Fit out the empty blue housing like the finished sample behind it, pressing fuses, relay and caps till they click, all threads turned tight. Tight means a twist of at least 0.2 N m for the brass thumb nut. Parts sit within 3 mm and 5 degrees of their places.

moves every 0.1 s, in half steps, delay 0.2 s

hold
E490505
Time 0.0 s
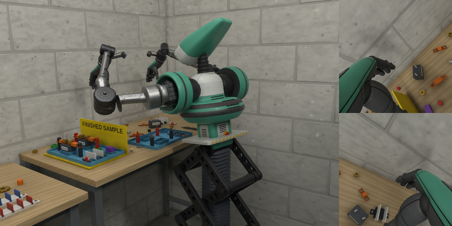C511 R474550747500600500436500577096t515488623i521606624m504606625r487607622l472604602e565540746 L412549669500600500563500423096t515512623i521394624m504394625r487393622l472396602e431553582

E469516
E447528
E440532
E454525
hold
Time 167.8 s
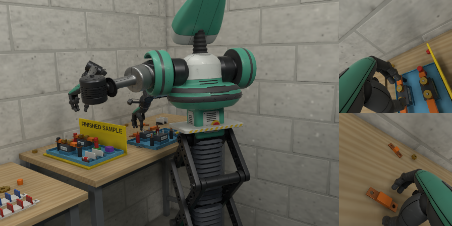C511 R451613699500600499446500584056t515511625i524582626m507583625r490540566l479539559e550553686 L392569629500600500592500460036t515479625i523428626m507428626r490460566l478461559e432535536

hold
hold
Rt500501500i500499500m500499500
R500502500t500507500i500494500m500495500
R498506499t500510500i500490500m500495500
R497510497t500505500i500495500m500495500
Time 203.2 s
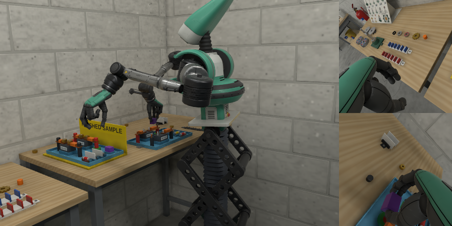C511 R482603702499600500550501587031t515523624i524569625m506569625r490543556l478542551e516520739 L429569545500600500592500538036t515479625i523428626m507428626r490460566l478461559e523535509

R537540522499516498500
R520526511500510500500
hold
hold
hold
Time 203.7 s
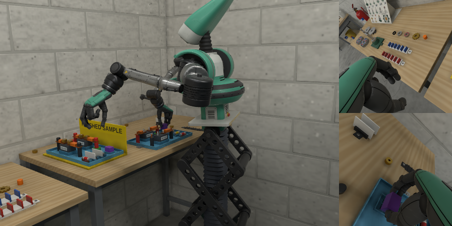C511 R491612707499600499561501579031t515523624i524569625m506569625r490543556l478542551e522525744 L429569545500600500592500538036t515479625i523428626m507428626r490460566l478461559e523535509

R498500501501500497500
R497504503
R498506505501498497500
R498506505
R497508503
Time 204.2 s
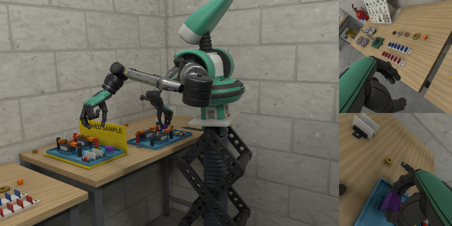C511 R490612708501600500561499580031t515523624i524569625m506569625r490543556l478542551e521525743 L429569545500600500592500538036t515479625i523428626m507428626r490460566l478461559e523535509

R498510501
R500510500
R500506500
R500506500
R500506500
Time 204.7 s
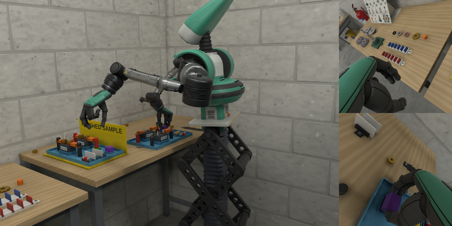C511 R490615708501600500560499580031t515523624i524569625m506569625r490543556l478542551e521526743 L429569545500600500592500538036t515479625i523428626m507428626r490460566l478461559e523535509

R500504500
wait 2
Rt503527492i498486496m500487496l500500501
R500504500t505541482i497478492m499479491r500500501
R500508500t507548475i497474490m499475488
R500514500t507549475i497473490m499475488
R500518500r500500499
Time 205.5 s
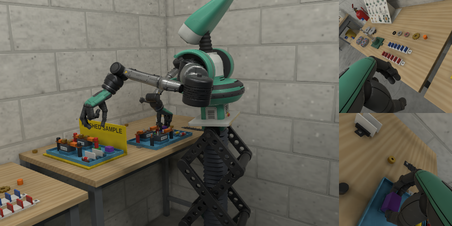C511 R490616708501600500561499580029t516524624i524569625m505568625r490543556l478542551e520527742 L429569545500600500592500538036t515479625i523428626m507428626r490460566l478461559e523535509

R503522501l501500499
R503528501
R503530501
R503530501
hold
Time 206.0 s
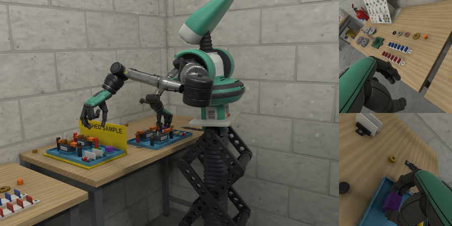C511 R490617708500600501560499580029t516524624i524569625m504568624r490543556l478542551e520528742 L429569545500600500592500538036t515479625i523428626m507428626r490460566l478461559e523535509

hold
hold
R503512501499500498500t502527491i498486496m501487495
R502500499t501500500i500499500m500499500
R500500500t500499500i500501500m500501500
Rt500499500i500502500m499501500
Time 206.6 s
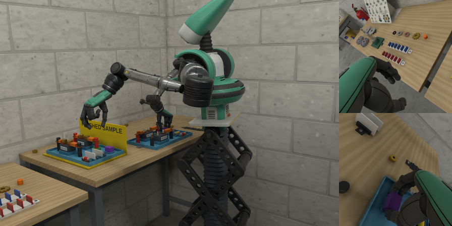C511 R490617708500600501560499580031t516523624i524569625m505569625r490543556l478542551e520528742 L429569545500600500592500538036t515479625i523428626m507428626r490460566l478461559e523535509

R502500499t500499500i500502500m499502500
R502498499t500499500i500502500m500502500
R500494500t500492500i500508500m501509500r500499504l500499503
R500486500t499492500
R500478500t499495500i500504500m501505500r500498507l501498506
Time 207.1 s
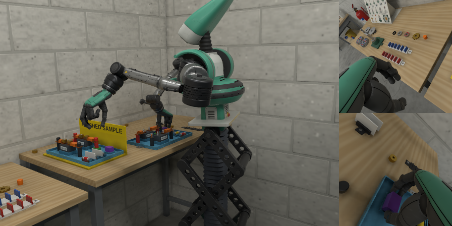C511 R490617708501600501560499580039t516519624i524574625m504573625r490543556l478541551e520528742 L429569545500600500592500538036t515479625i523428626m507428626r490460566l478461559e523535509

R498472501m501501500l500499503
R491470504500496500500t500501500r500501503
R478470509500490500500t500501500r500500502l500500502
R450478521500482500500r500500502
R424490531500474500500r500499503
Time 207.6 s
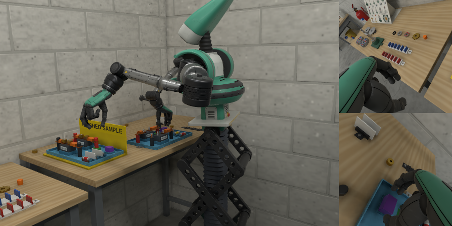C511 R488610709501600500558499582049t515515624i524578625m506579625r490542563l478540556e521524743 L429569545500600500592500538036t515479625i523428626m507428626r490460566l478461559e523535509

R409496535500466500500r500499501l500500502e477486481
R404498540500462500500r500499501e473484477
R402498540500462500500e476492479
R402498540501462502500e479496481
R401498539501462502500
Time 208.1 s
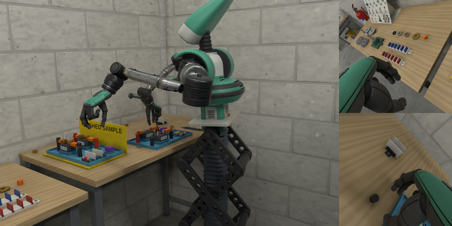C511 R465608718501600500532499595049t515515624i524578625m506579625r490540566l478539559e516521739 L429569545500600500592500538036t515479625i523428626m507428626r490460566l478461559e523535509

R399496539501462502500
R400500541501462502500
R400500541501462502500
R400504541501462502500
R404512540498464501500
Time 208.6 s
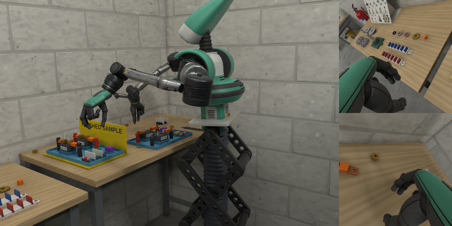C511 R439608729501600500498500600049t515515624i524578625m506579625r490540566l478539559e509522732 L429569545500600500592500538036t515479625i523428626m507428626r490460566l478461559e523534509

R411522537499466503500
R424528531501470502500
R442528522501478502500
R460522514501484502500
R480512508
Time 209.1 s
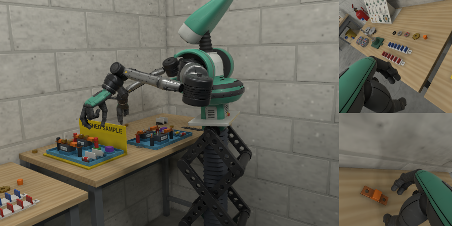C511 R418613737502600500472501596049t515515624i524578625m506579625r490540566l478539559e503531723 L429569545500600500592500538036t515479625i523428626m507428626r490460566l478461559e523534509

hold
hold
hold
R499502498t500505500i500495500m500495500
R498506496
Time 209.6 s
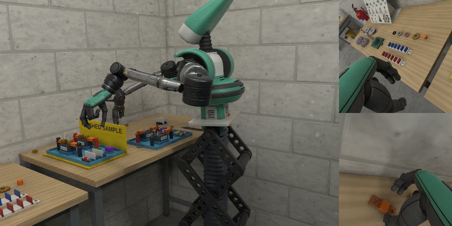C511 R415615738501600500468500595049t515515624i524578625m506579625r490540566l478539559e502533721 L429569545500600500592500538036t515479625i523428626m507428626r490460566l478461559e523534509

R500510496t500505500i500495500
R500510496499500503500t500504500l501500500
R498510496t501519496i499491498m500491498r500501498l501500498
R498508496t500502500i500499500m500499500r499500500l501500500
R498508496t499496501i500502501
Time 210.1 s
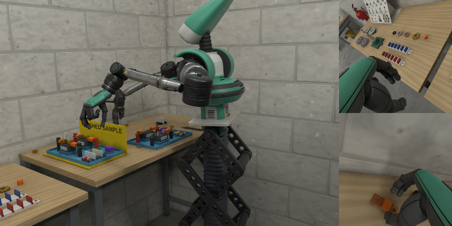C511 R414617737500600500468500595031t516525624i524570625m506572625r490540566l479539559e501534721 L429569545500600500592500538036t515479625i523428626m507428626r490460566l478461559e523534509

R499510498t499491502r500500501
R500512500i500502500
R500512500
R500510500
R501510502e505514502
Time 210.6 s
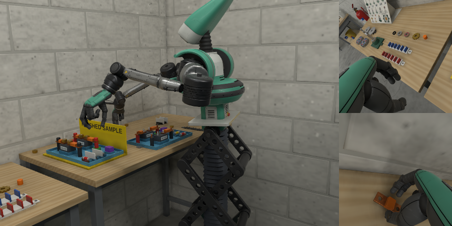C511 R414620737500600500468500595036t515522625i524572625m506573625r490540566l479539559e501537719 L429569545500600500592500538036t515479625i523428626m507428626r490460566l478461559e523534509

R501510502e505516502
R502512499
R499508498
R500500500
hold
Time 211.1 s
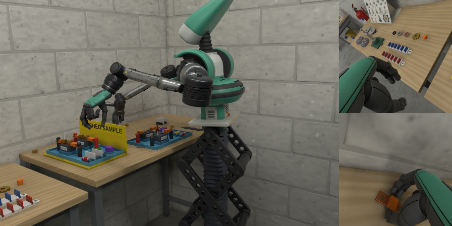C511 R414622737500600500468500595036t514522624i524572625m506573625r490540566l479539559e501539719 L429569545500600500592500538036t515479625i523428626m507428626r490460566l478461559e523535509

Rt501499500
hold
hold
hold
Rt500503500i500498500m500499500
Rt500505500i500496500m500496500
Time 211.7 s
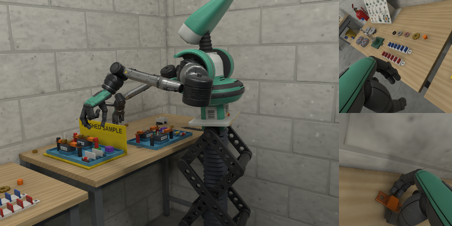C511 R414622737500600500468500595036t515521624i524572625m506573625r490540566l479539559e501539719 L429569545500600500592500538036t515479625i523428626m507428626r490460566l478461559e523535509

Ri500496500
R502498499t500505500i500496500m501496500
Rt500505500i500496500m501496500
R500500500t500505500i500496500m500496500
Rt500505500i500495500m500496500
Rt500499500i500495500m500496500
